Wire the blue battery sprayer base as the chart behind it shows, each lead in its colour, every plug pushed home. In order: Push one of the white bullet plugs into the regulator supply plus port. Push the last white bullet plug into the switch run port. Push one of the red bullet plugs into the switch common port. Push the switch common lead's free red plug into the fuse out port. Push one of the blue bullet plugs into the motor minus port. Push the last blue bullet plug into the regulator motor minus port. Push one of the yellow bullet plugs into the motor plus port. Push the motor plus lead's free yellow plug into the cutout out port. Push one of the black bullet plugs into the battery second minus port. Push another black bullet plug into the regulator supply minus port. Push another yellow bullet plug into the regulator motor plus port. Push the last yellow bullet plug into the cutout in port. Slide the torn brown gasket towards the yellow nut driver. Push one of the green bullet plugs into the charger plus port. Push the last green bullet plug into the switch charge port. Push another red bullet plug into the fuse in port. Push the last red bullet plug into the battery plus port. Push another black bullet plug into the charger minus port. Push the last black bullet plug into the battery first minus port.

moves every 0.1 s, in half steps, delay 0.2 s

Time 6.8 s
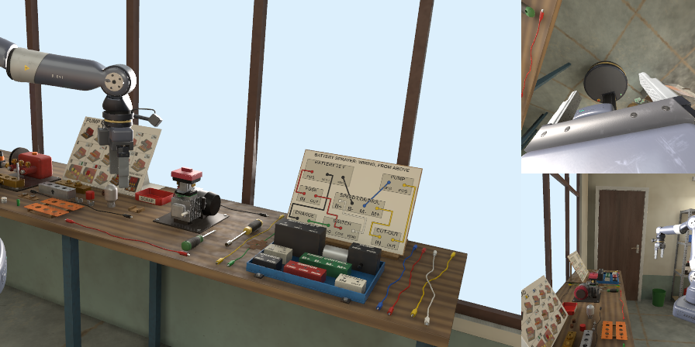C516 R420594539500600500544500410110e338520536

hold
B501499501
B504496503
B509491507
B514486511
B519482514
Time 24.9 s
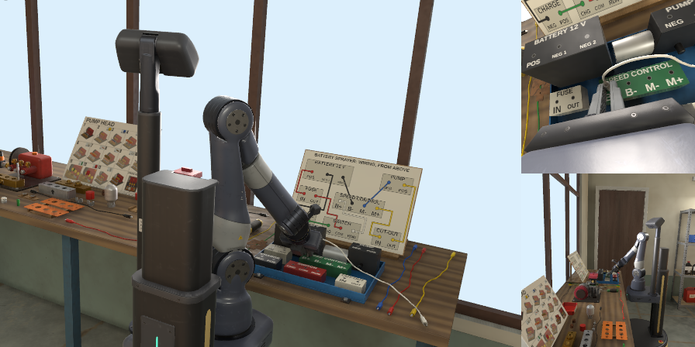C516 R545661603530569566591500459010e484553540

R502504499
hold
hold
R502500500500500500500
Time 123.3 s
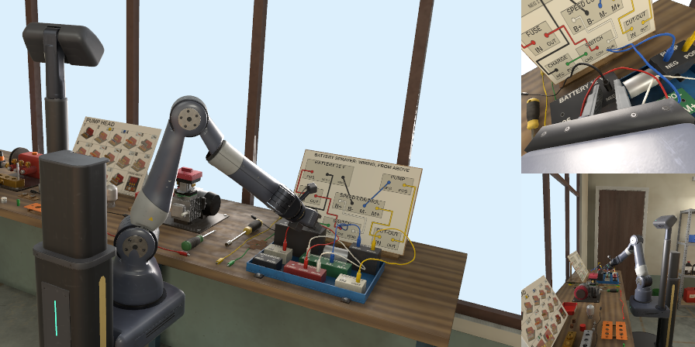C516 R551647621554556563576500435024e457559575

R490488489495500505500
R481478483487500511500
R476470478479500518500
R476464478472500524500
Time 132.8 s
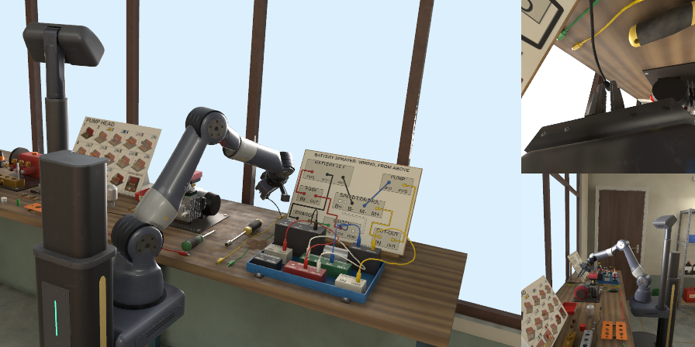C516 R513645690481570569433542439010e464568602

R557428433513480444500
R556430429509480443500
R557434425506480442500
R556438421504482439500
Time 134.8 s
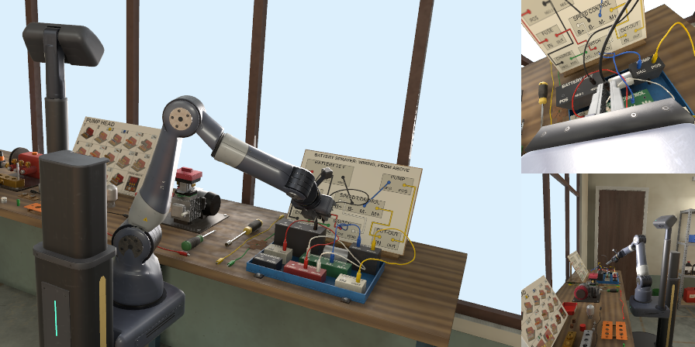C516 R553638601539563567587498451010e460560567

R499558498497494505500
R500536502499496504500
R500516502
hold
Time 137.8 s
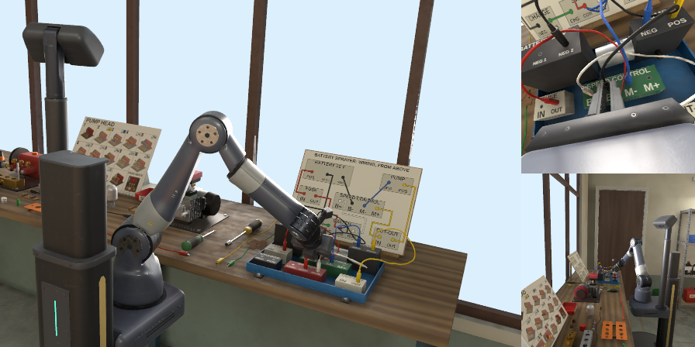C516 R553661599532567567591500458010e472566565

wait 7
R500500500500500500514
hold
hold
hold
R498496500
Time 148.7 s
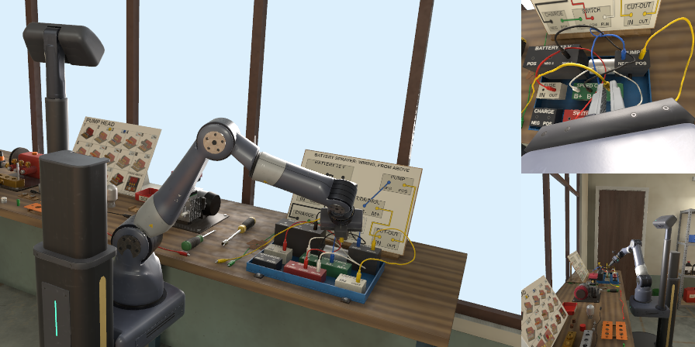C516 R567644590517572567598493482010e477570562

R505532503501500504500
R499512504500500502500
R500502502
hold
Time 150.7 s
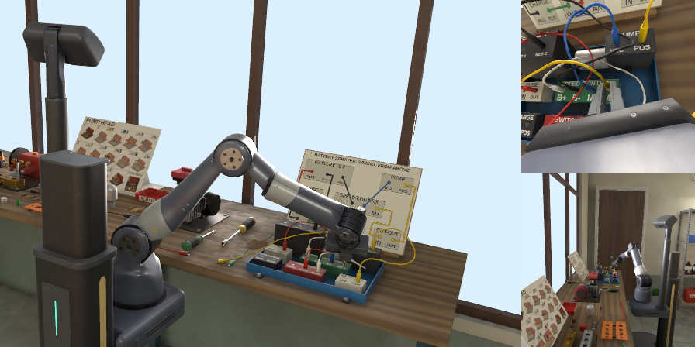C516 R571658591513571569598500482011e488579561

R498524500
R498526500
hold
R500514500
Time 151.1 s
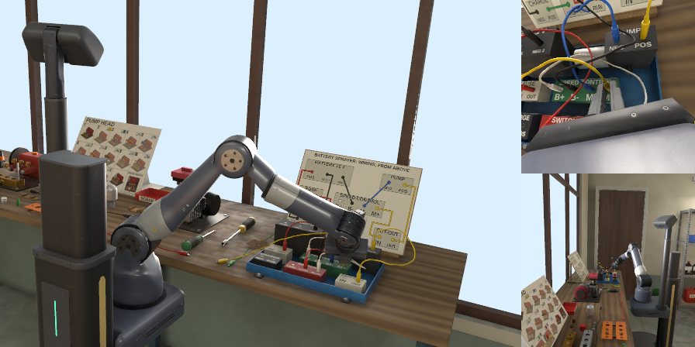C516 R571660591513570570598500482010e489580561

R500508500
R500504500
hold
hold
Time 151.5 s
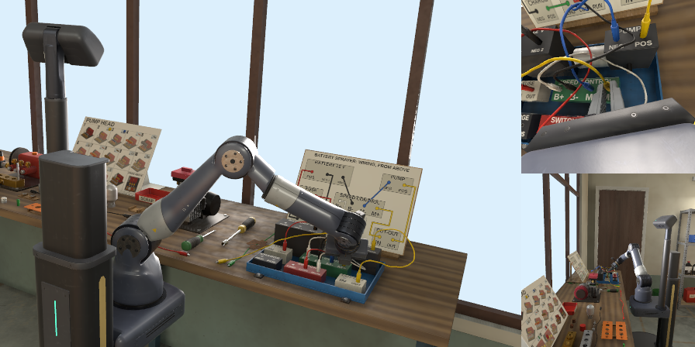C516 R571660591513570570598500482010e489580561

hold
R500500500500500500500
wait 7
R500498500500500500514
hold
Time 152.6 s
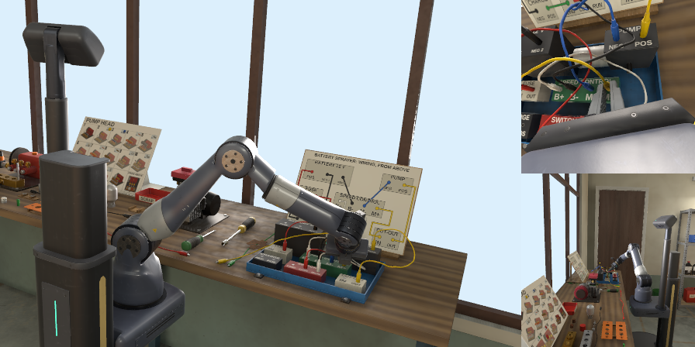C516 R571660591513570570598500482010e489580561

R498500501
hold
R499496498
R496486489496500501500
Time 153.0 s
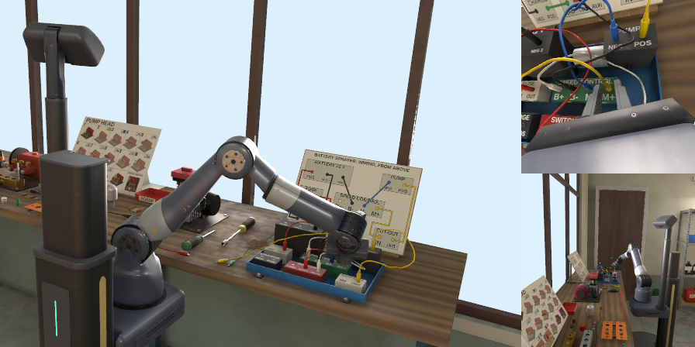C516 R571660591512570570598501482024e489580561

R493472478487500501500
R490448463472500504500
R489428450457500508500
R489410452446500512500
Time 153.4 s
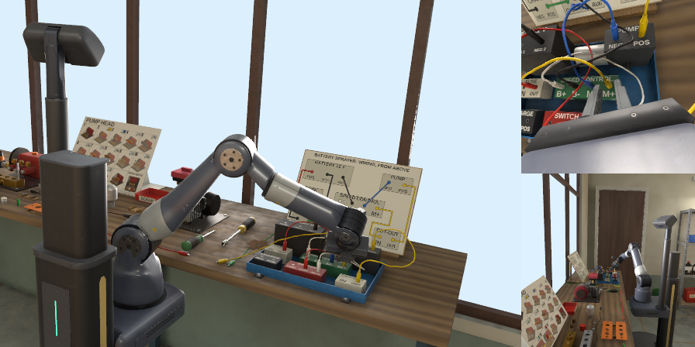C516 R570657589512573567598500482024e487578560

R487398460440500511500
R481392477451500507500
R468400497466502504500
R436432520482510508500
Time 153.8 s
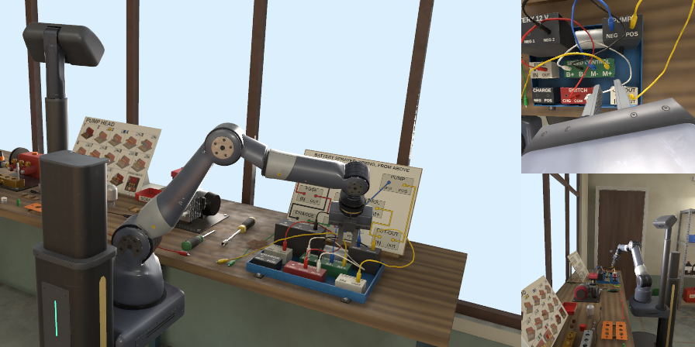C516 R568638578506593535598500482024e481572565

R404466539493518513500
R389488544494524515500
R386498539494526517500
R385504533492528517500
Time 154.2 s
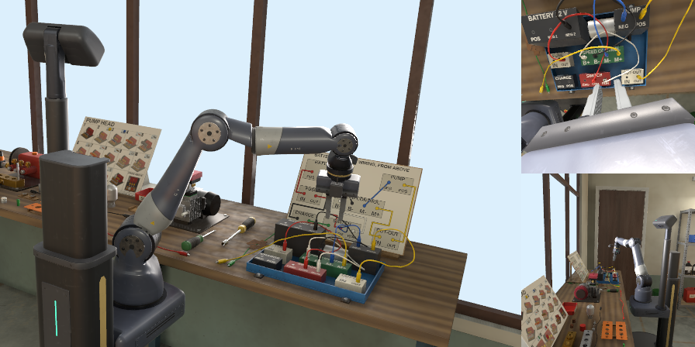C516 R555623582502598519597503474024e469564570

R382508530492528517500
R383514526490526516500
R384520522489526514500
R386526522489528514500
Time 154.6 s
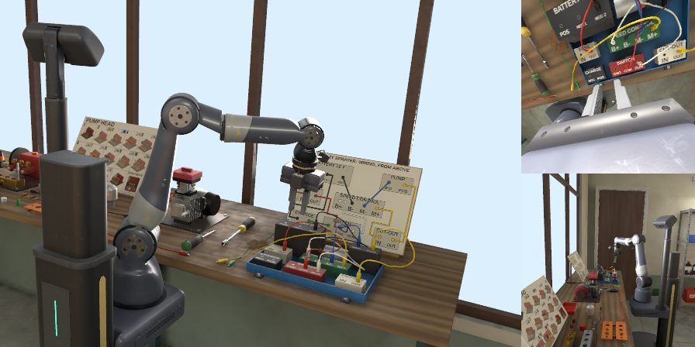C516 R529624589494599513588511454024e449556573

R389530519487526513500
R389540519484526515500
R395550518482524516500
R405564519475522519500
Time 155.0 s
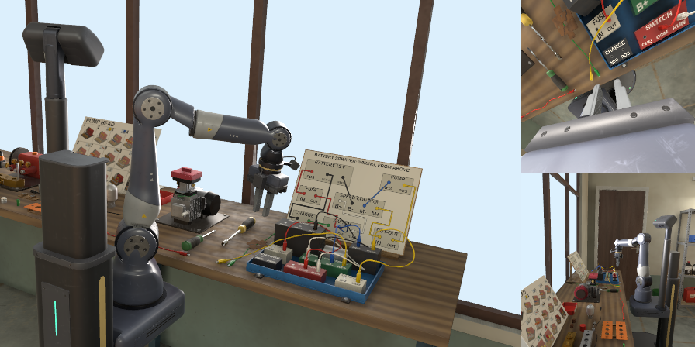C516 R504630593487599505576513436024e432553572

R421578520470520522500
R445592524467518527500
R469598526464514529500
R491592522470510524500
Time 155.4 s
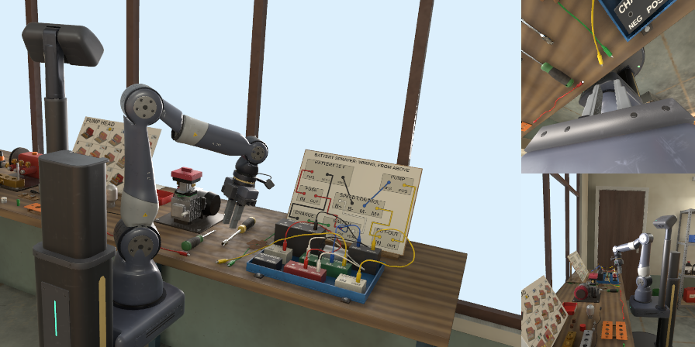C516 R483644597474596490562509422024e428553572

R502576519479506520500
R506550510488502516500
R505532505494500509500
R502514500497500503500
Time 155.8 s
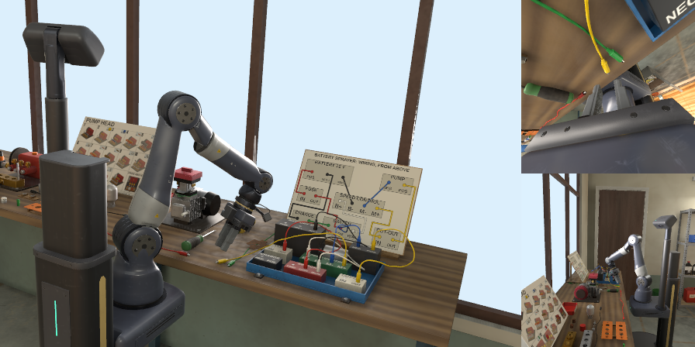C516 R479663602456585472554500416024e451558586

hold
hold
hold
hold
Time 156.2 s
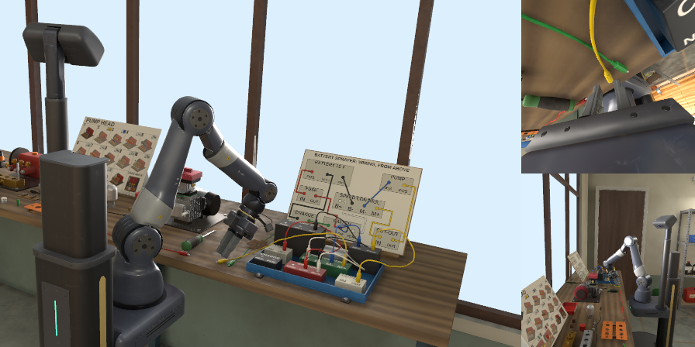C516 R480667603452582469554500416024e457561589

hold
R502500499
hold
hold
hold
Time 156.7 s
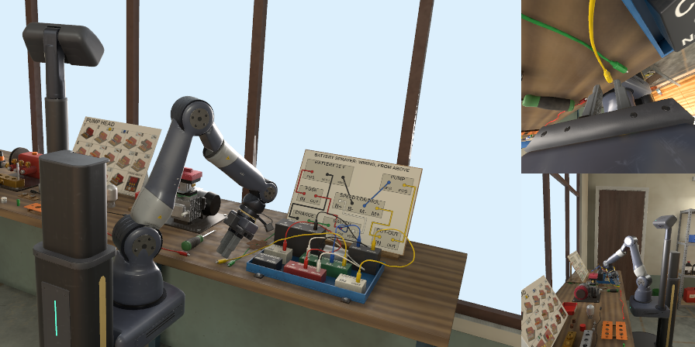C516 R480667603452582469554500416024e457561589

R501502496
R502504492500500500493
hold
hold
hold
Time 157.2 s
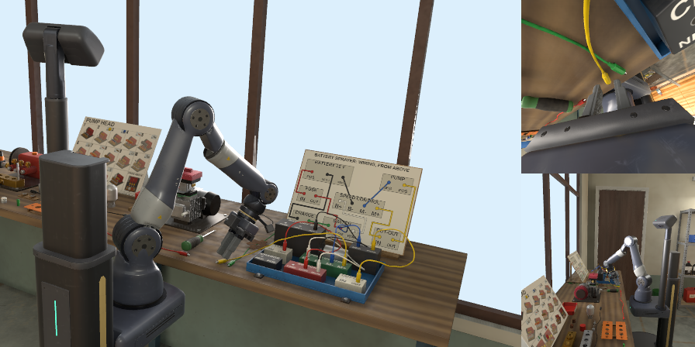C516 R480668602452582469554500416017e457561589

R500502500
R500508500
R500514498
R500514498
R498510500
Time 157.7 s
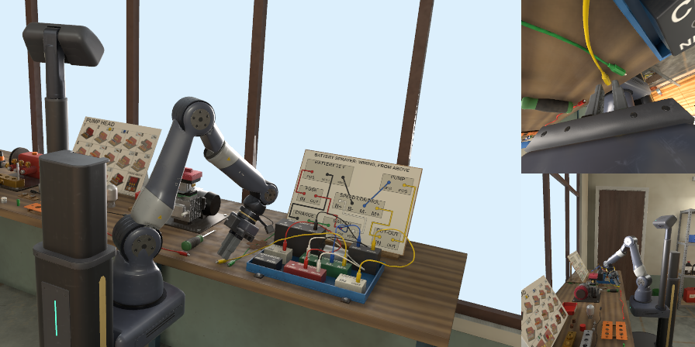C516 R480669602452582469554500416017e458561590

R498508500
R500508500
R500508500
R500506500
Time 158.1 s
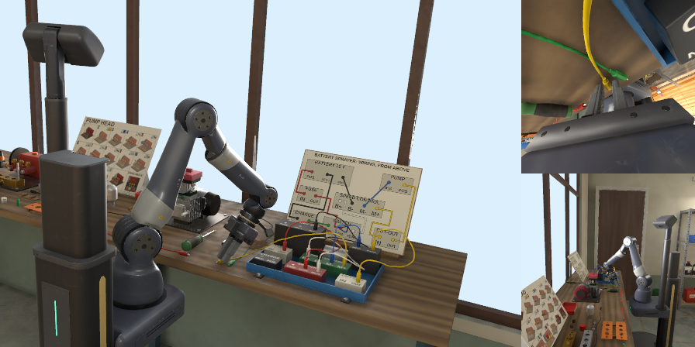C516 R480671602452582469554500416017e459562590

hold
R500504500500500500482
hold
hold
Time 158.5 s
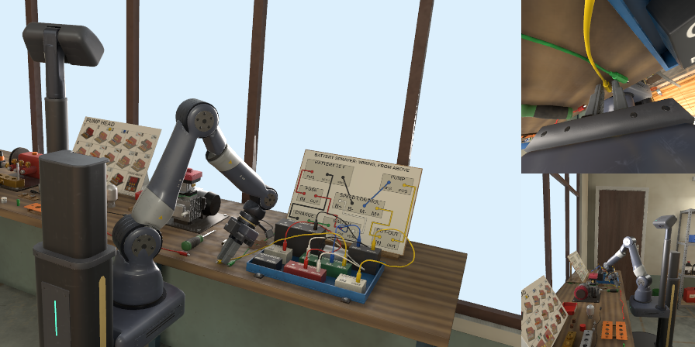C516 R480672602452582469554500416017e460562591

R499504498
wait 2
R505490497503500497500
R511472498507502489500
R518438504515502479500
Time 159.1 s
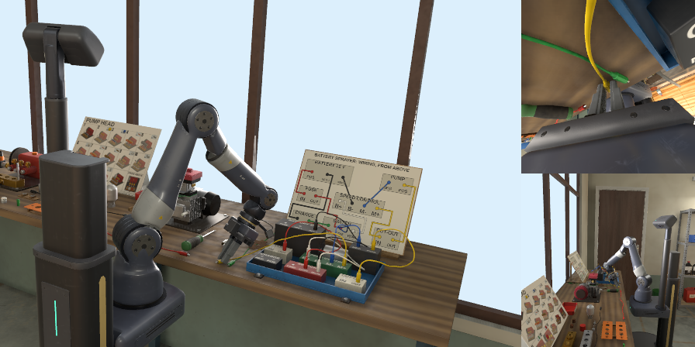C516 R480672602452582469554500416010e460562591

R524410510524502469500
R529392515531498464500
R534386522535494463500
R541388528537490466500
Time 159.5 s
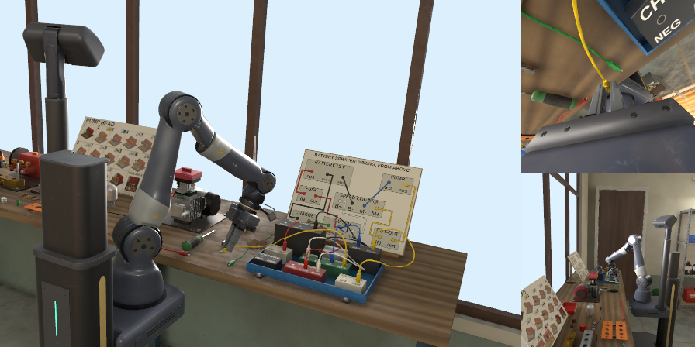C516 R484660603465591480553501415010e446556582

R548390530538486468500
R559394528538482468500
R570400527536480467500
R584414520534478471500
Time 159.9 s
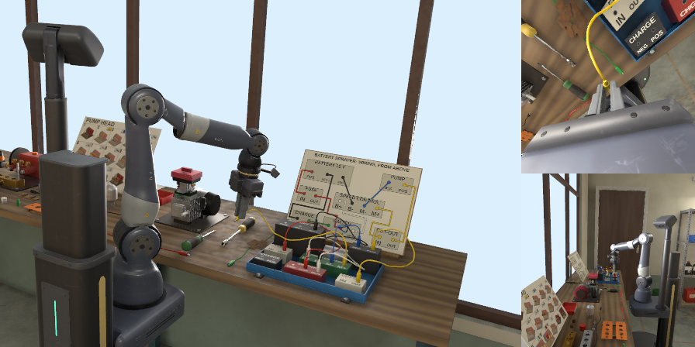C516 R493635609491599505561510421010e426553571

R596430510533476473500
R608450495531478474500
R616466480527480473500
R617486466524482475500
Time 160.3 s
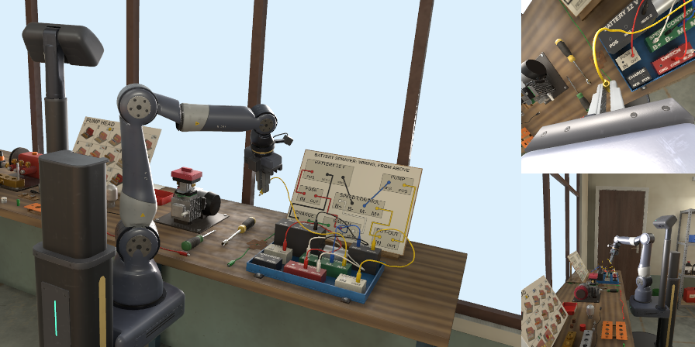C516 R511616613509594532576514436010e426553570

R614502453522484476500
R607518439520488478500
R599532429518490477500
R588544424518494477500
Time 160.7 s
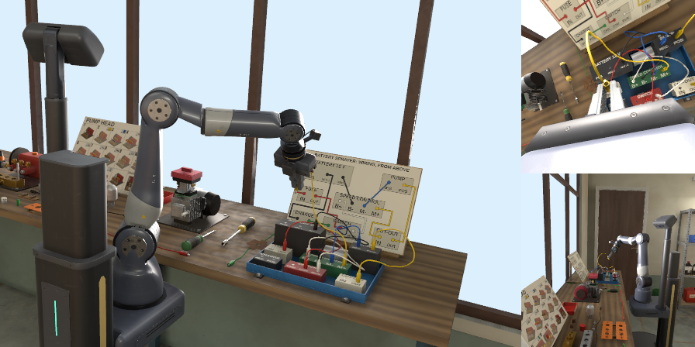C516 R536612607519584551586511450010e442554571

R578556420517496479500
R566564419515498481500
R557576417514498483500
R541586423514500485500
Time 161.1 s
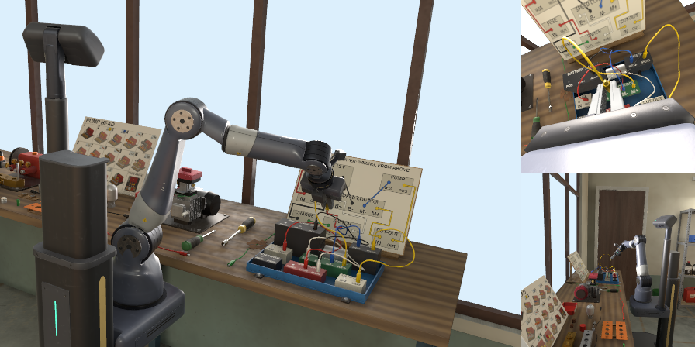C516 R556621590528572564590503457010e459559565

R528594433513502487500
R515592454510502492500
R508582475509500498500
R504558493505500503500
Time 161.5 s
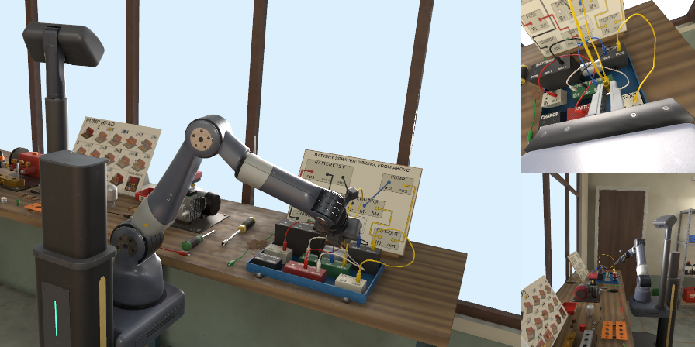C516 R567639573536560571590498457010e473568554

R500534502
R499516506500498502500
hold
R498498501500500500500
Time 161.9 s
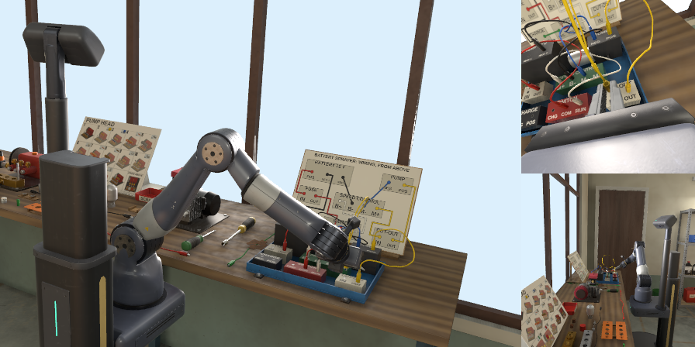C516 R568653570536557574590500457010e480574550

hold
hold
hold
hold
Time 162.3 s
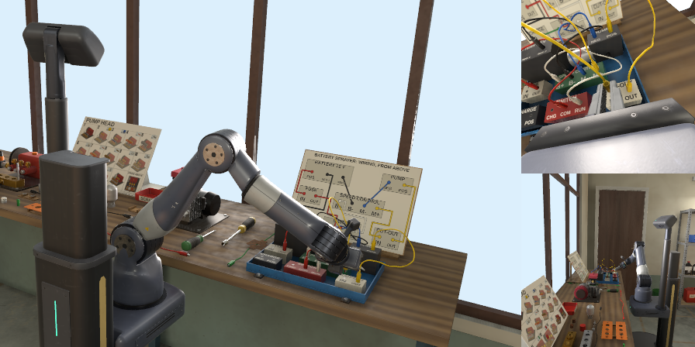C516 R568653570535557574590500457010e480574550

hold
R498500501
hold
hold
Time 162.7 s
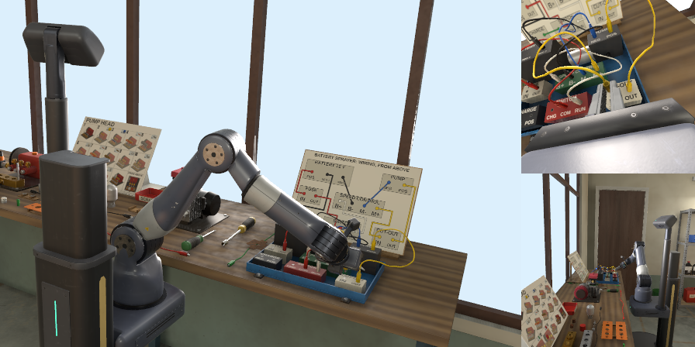C516 R568653570535557574590500457010e480574550

hold
hold
hold
hold
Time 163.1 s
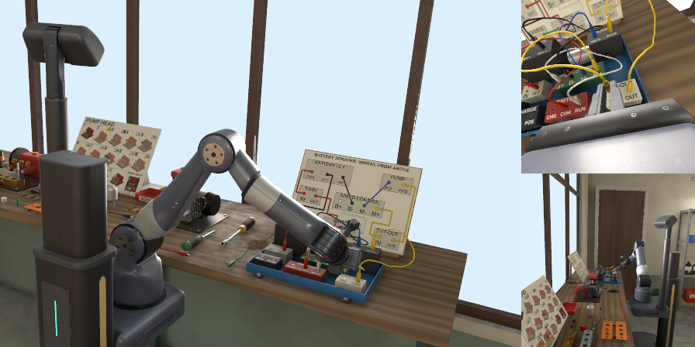C516 R568654571535557574590500457010e480574550

hold
hold
hold
R500514502
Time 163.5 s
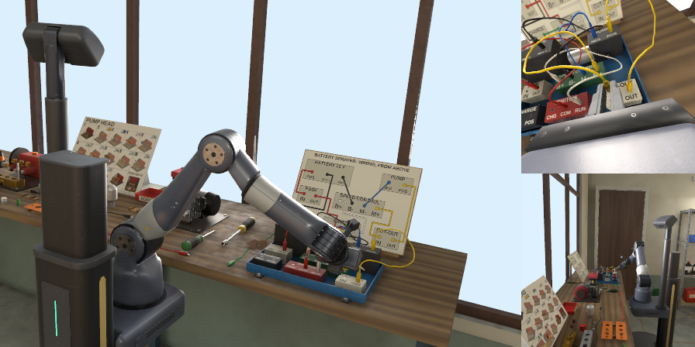C516 R568654571535557574590500457010e480574550

R501528502
R501526502
R500518500
R498516500
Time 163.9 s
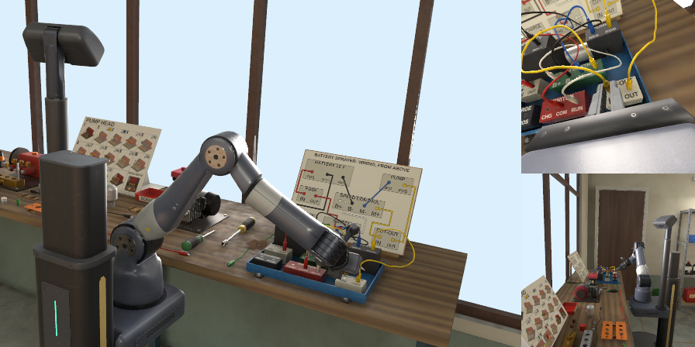C516 R568658571535557574590500457010e482576550

R498520500
R500524500
R500526502
R500524502
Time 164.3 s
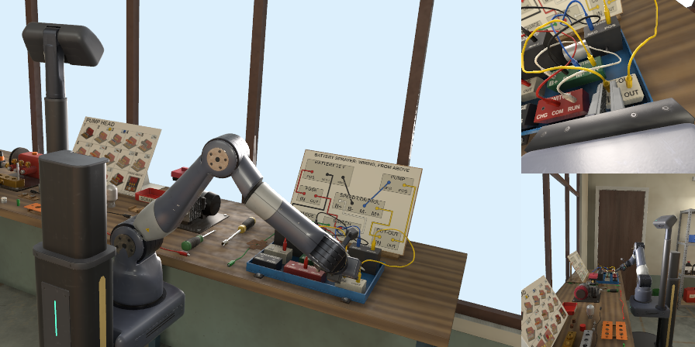C516 R568660571536556575590500457010e483577549

hold
R500512502
R500506502
hold
